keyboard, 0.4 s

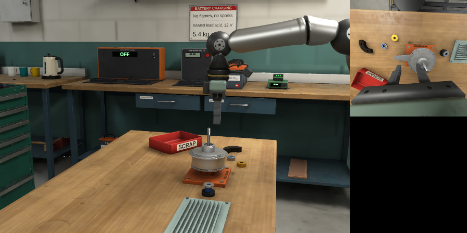R 129 236 1094, -1 100 0, -14 0 -99, 40. Camera 406, 0 21 98, 100 0 0

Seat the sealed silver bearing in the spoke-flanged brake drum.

> d38 f59 w64
